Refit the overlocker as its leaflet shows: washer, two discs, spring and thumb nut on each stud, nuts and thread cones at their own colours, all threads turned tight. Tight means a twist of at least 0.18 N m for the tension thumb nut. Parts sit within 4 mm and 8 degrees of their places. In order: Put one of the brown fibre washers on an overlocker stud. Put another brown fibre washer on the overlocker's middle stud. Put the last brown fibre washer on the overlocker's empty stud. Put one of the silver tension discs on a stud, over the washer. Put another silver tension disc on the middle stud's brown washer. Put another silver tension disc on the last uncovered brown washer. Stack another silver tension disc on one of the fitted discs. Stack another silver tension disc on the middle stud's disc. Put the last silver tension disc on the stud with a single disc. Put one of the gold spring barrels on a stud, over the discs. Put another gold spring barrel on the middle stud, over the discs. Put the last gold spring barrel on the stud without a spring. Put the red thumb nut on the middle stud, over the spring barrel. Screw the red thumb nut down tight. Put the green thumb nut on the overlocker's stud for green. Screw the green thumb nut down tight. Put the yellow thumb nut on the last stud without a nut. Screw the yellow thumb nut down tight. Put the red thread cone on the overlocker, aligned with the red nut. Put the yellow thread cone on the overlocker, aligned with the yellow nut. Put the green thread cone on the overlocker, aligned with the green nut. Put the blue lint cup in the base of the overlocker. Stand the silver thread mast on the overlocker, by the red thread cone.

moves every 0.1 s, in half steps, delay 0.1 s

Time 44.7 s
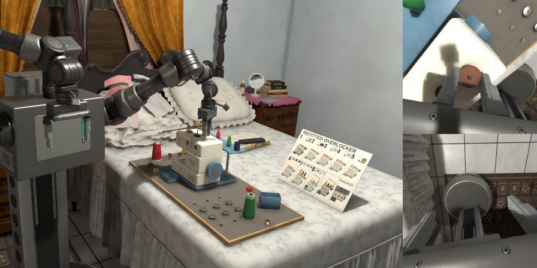C518 R405607534500600500431500427110e338525523 L514645690500600500457500410031e490558636

L500534500
L500524500
Le498496503
hold
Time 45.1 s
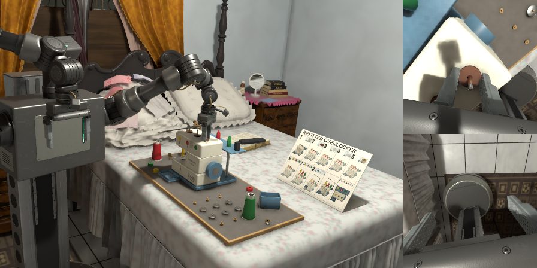C518 R405607534500600500431500427110e338525523 L515650690500600500457500410031e492560636

hold
hold
L500502500500502500515
hold
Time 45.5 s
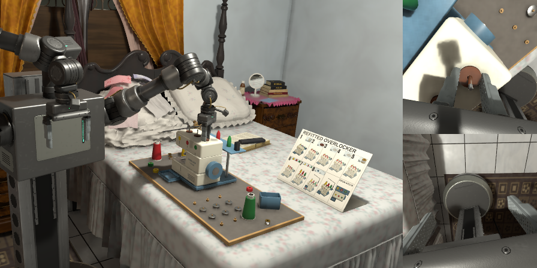C518 R405607534500600500431500427110e338525523 L515649690500600500457500410030e491560636

L500502500500500500500
hold
L500486500
L500458500
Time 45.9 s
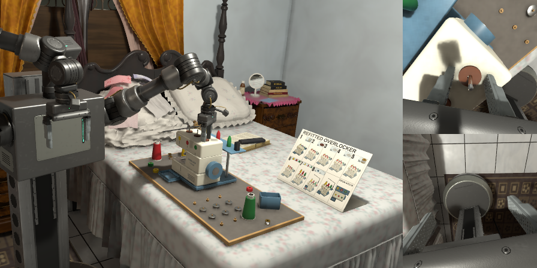C518 R405607534500600500431500427110e338525523 L515649690500600500457500410045e491559636

L503432492
L511424481
L523452463
L540508442
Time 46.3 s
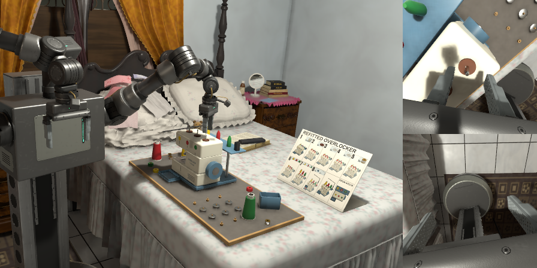C518 R405607534500600500431500427110e338525523 L517635687500600500457500410045e485552634

L551554426
L555570424
L553570422
L550568423
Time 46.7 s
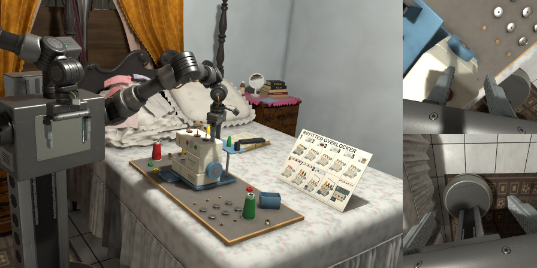C518 R405607534500600500431500427110e338525523 L527647672499600500457500410045e489560626

L550566423e513536470
L550568423
L552568424
L551570426
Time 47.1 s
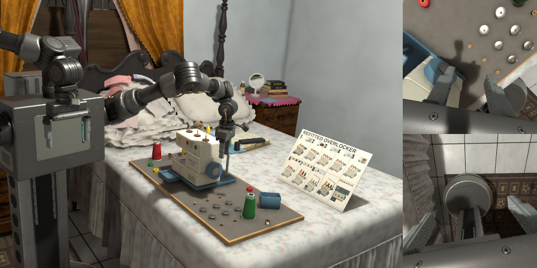C518 R405607534500600500431500427110e338525523 L536659658500600500457500410045e491566621

L543578437
L528594459
L514606480
L505612493
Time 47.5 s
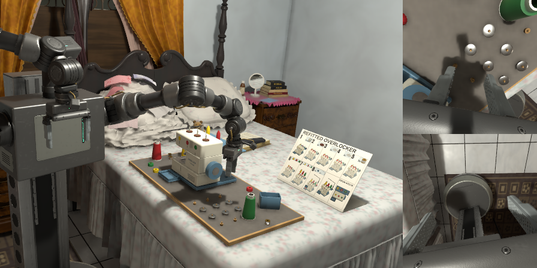C518 R405607533500600500431500427110e338525522 L544678647500600500457500410045e497582617

L500602500
L501580503
L500552500
L498524499
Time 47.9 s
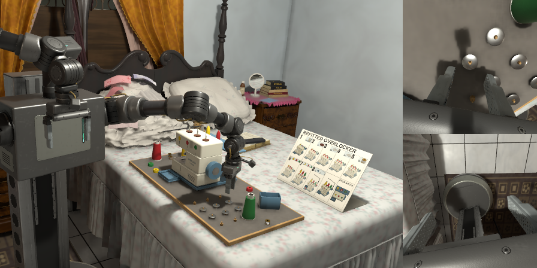C518 R405607534500600500431500427110e338525522 L544695647500600500457500410045e500594617

hold
hold
hold
L502528501
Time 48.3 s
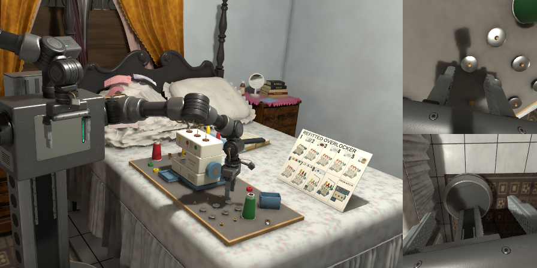C518 R405607534500600500431500427110e338525523 L544695647500600500457500410045e500594617

L503552499
L502562501e511536512
L502550501
L499530502
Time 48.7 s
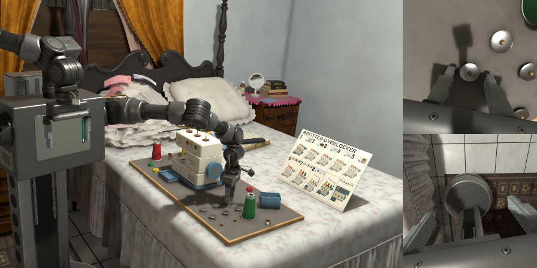C518 R405607534500600500431500427110e338525523 L545704647500600500457500410045e502600618

L498512499
hold
L501502498500500500460
L500502500500500500460
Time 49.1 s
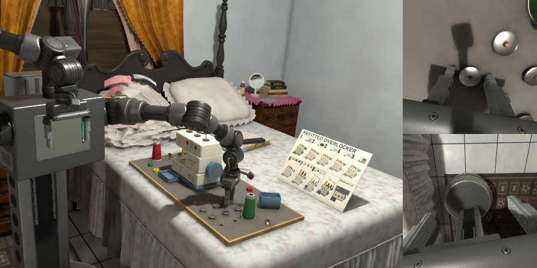C518 R405607534500600500431500427110e338525523 L544707647500600500457500410045e502602618

L500502500500500500460
L500502500500500500466
hold
hold
L500498500
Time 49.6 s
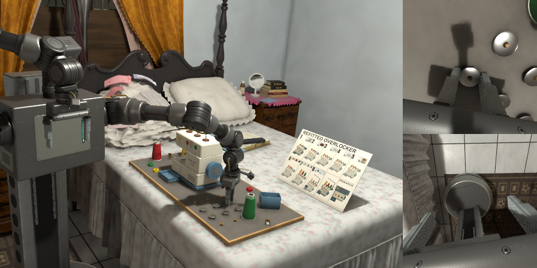C518 R405607534500600500431500427110e338525523 L545707647500600500457500410029e502602618

L500482500
L498460499
L498428499
L500402500
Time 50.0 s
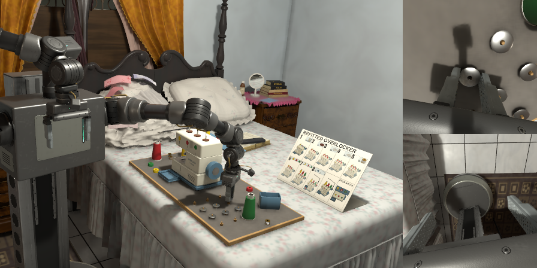C518 R405607534500600500431500427110e338525523 L544701647500600500457500410029e502600618

L499386502
L499384502
L497382505
L493384510
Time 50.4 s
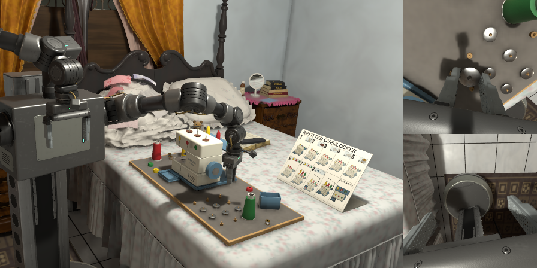C518 R405607534500600500431500427110e338525523 L544678647501600500457500410029e497584617

L485388521e467414516
L476392535
L465402551
L457414563
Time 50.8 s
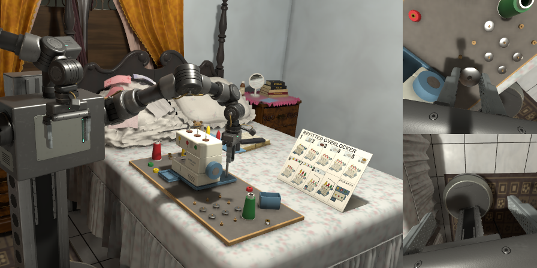C518 R405607533500600500431500427110e338525523 L541655652501600500457500410029e491568619

L449432574
L442444584
L439460592
L437470595
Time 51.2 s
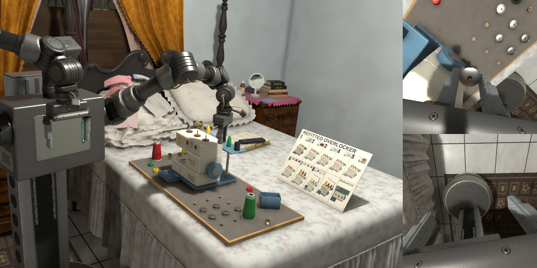C518 R405607534500600500431500427110e338525522 L529640670501600500457500410029e486556626

L433478597e493472546
L433480597
L433480597
L433478597
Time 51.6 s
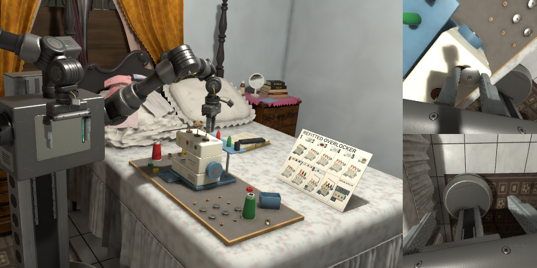C518 R405607534500600500431500427110e338525522 L515636689500600500457500410029e485551636

L433480597
L433480597
L434480596
L437482592
